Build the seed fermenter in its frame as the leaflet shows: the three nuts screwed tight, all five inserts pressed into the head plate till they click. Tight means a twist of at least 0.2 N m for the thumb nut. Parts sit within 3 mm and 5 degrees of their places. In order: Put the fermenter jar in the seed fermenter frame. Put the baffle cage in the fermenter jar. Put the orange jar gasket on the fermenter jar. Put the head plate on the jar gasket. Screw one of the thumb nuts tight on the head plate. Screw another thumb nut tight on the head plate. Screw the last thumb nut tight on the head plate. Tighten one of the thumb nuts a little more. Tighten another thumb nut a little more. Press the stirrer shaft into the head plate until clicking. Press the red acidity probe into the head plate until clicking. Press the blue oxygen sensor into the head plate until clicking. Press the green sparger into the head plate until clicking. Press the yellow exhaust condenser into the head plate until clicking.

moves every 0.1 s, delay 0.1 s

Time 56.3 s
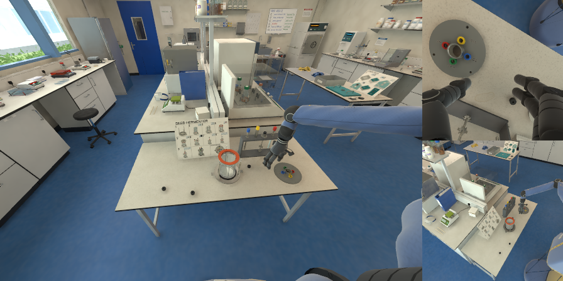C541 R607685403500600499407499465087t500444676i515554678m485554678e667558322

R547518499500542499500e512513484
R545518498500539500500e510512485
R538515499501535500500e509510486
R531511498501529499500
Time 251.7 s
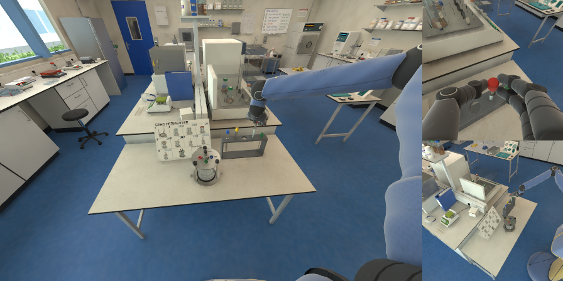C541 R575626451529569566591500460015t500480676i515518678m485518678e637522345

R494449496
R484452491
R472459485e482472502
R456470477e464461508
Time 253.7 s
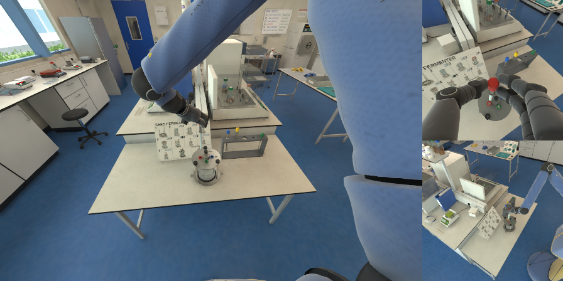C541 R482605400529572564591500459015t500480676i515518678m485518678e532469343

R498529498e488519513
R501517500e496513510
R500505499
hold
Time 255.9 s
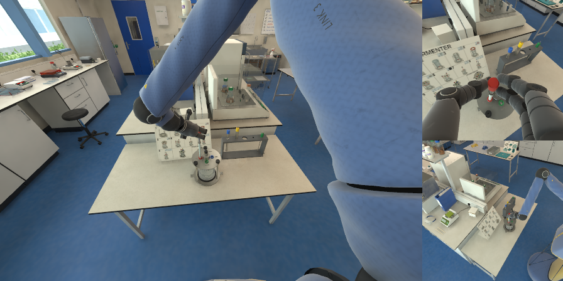C541 R481620399530571564591498460015t500480676i515518678m485518678e525477347

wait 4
R499498498
hold
hold
hold
R499513498t500510496i500491496m500490497
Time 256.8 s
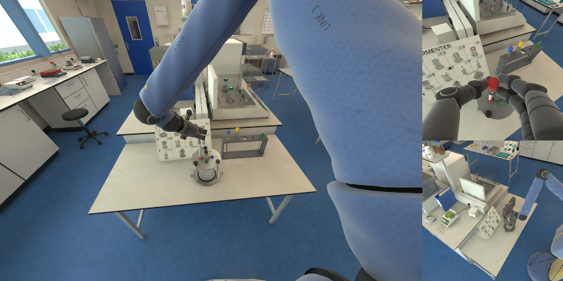C541 R481620398530571564591498460015t500480676i515518678m485518678e525477347

R499529498t500518492i500485494m500484494
R498538499t500524489i500481492m500480492e484529515
R498537500t500524489i500481492m500480492e483529513
R499536499501500500500e485529513
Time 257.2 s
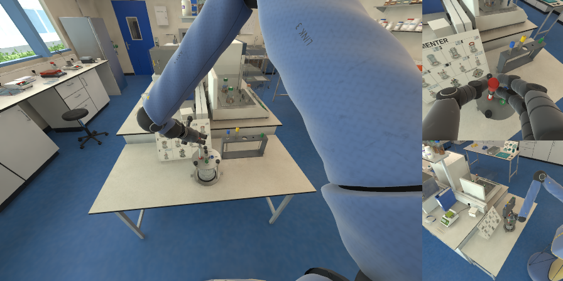C541 R481632399530571563591498459013t500481676i515517677m485517678e519487352

R499534498e488529513
R499525498
R499517498
R500513498
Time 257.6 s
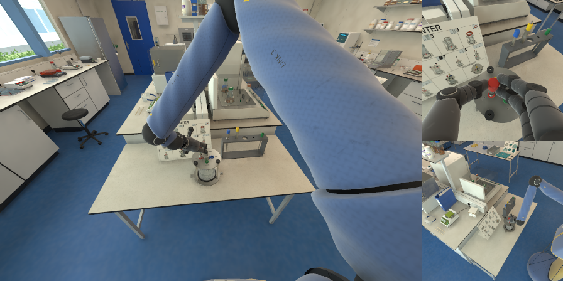C541 R481645398530571564591498459013t500482676i515517677m485517678e515496355

R500512499
R499511499t500519492i500485494m500483494
R499511499t500516494i500487495m500485495
R499508498t500517493i500486494m500484494
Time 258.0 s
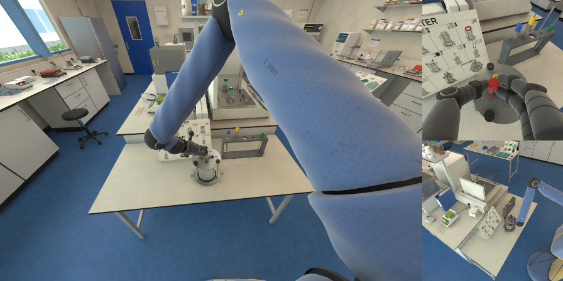C541 R481650399530571564591498459013t500482676i515517677m485518678e513500357

Rt500520491i500485494m500482493
Rt500523490i500483493m500480492
Rt500524489i500482493m500479492
hold
hold
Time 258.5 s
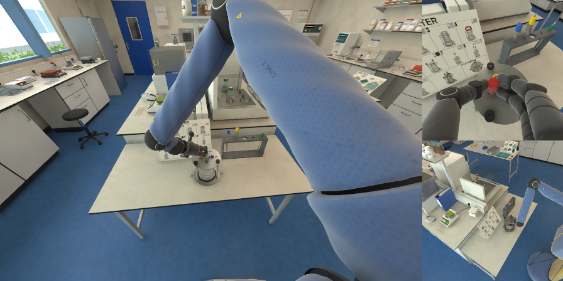C541 R481650399530571564591498459013t500482675i515517677m485517678e513500358

R499501499
R499496499
R499496499
hold
R499496498
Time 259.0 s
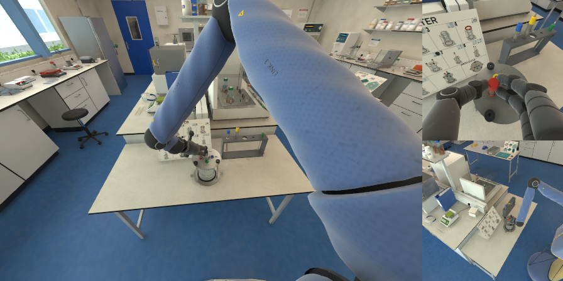C541 R481649398530571563591498459013t500482675i515517677m485517678e514499357

hold
Rt500521491i500484494m500482493
R499497498t500509497i500493498m500492498
R499498499t500499500i500501500m500501500
R499499499t500498500i500502500m500502500
Rt500497499i500503499m500503499
R499500499i500503499m500503499
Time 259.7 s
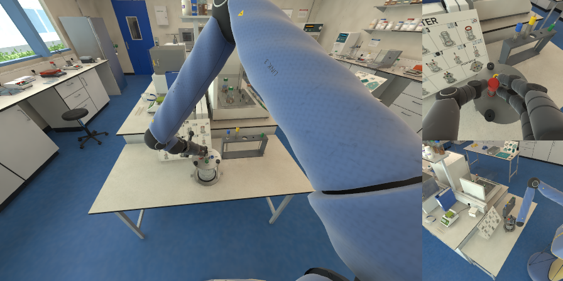C541 R481649398530571564591498459018t500479676i515520678m485520678e514499357

Rt500498500m500502500
Rt500499500m500503500
Rt500499501i500501501
R499498497t500498501i500502501m500503500
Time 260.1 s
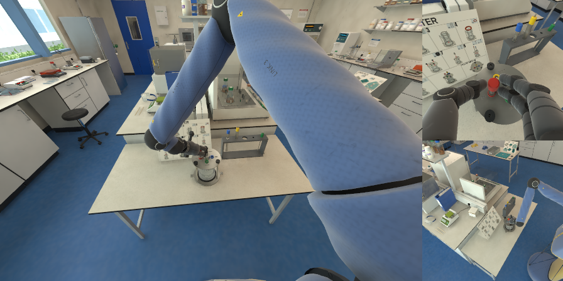C541 R481650398530571564591498459023t500477676i515522677m485523678e514499357

R495489490t500497501
R490478481m500501500e493484489
R487468475i500501500e493476484
R488463474e498473484
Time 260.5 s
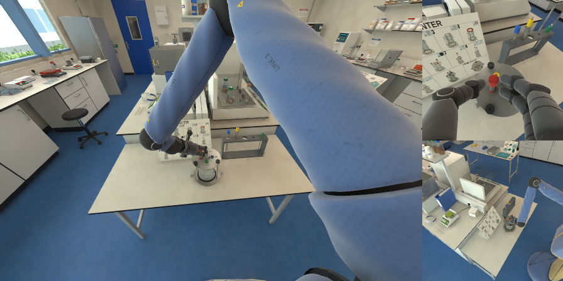C541 R478642392530571564591498460027t500474677i515524678m485525678e512493352

R506466493500498500500e519475492
R527474517500496500500e543479502
R544487535500494500500e561488511
R551497541500493500500e567497514
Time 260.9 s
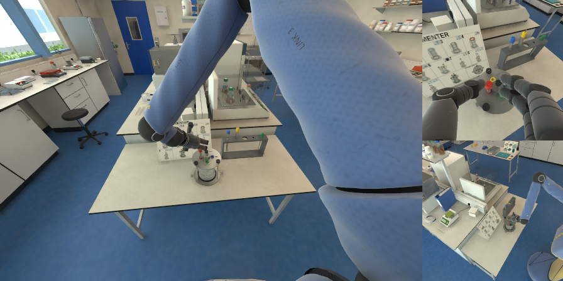C541 R487632397526571566594498465028t500474677i515524678m485525678e526484352

R553502541501492501500e571501514
R552502540501492501500e575503511
R551501539501492501500e578506508
R550501539501492501500e580509504
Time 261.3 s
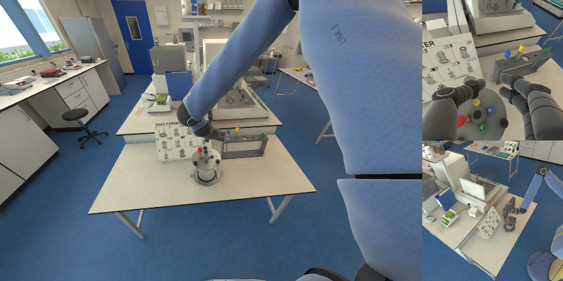C541 R508633414518570569597499475028t500474677i515524678m485525678e555484356

R545504538501493501500
R538507535501494500500
R526510529501496500500e551524505
R515512524e545532509
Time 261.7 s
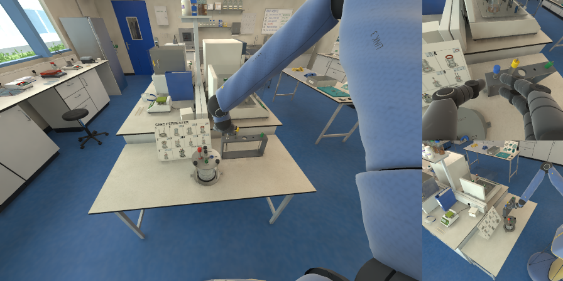C541 R523636429512570570599500483028t500474677i515524678m485525678e579489357

R509515520500499500500e540539511
R505516519500499500500e534542512
R504518519e529542511
R503518519e526542510
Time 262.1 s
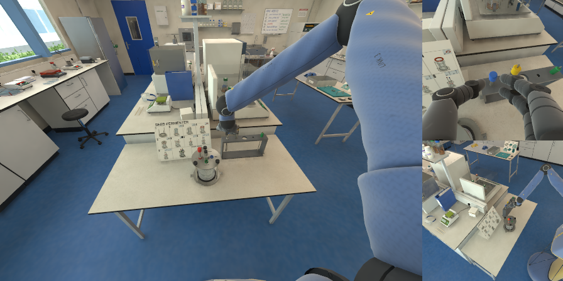C541 R527643438512570570599499484028t500474677i515524678m485525678e593505361

R502518517e524542509
R501515515e521539507
R501509509e516528504
R499503503e509514501
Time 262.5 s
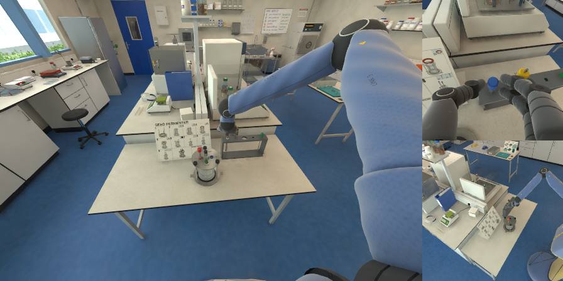C541 R528651445512571570599499484028t500474677i515524678m485525678e600519364

Re504505500
hold
hold
hold
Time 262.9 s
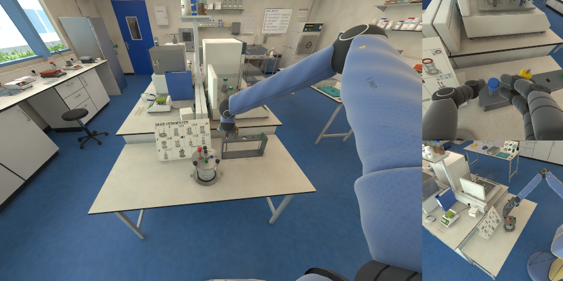C541 R528650445511570570599500484028t500474677i515524678m485525678e600519364

Rt500505500i500495500m500495500e507508500
R500499499
R499500499t500505500i500495500e509515501
R498500499t500505500i500495500m500495500e510517501
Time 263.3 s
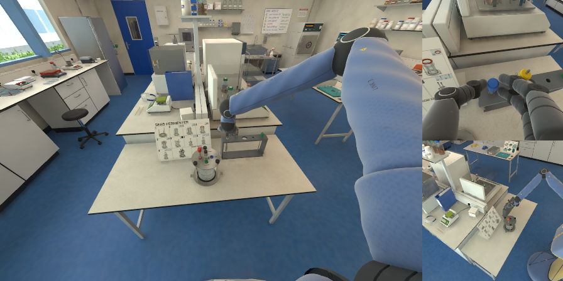C541 R528650445511570570599500484019t500479677i515520678m485520678e602522364

R499501499t500502500i500495500e512517500
Ri500499499m500499499e510515500
R499500498t500505498i500497499m500498499
Rt500509496i500495497m500496498
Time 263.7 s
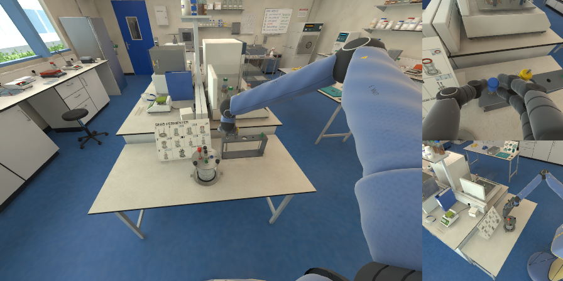C541 R528651445511570570599500484017t500479677i515519678m485519678e606527364

Rt500509496m500495498
Rt500509497i500493498m500494498
R499496499
R499482499e514507496
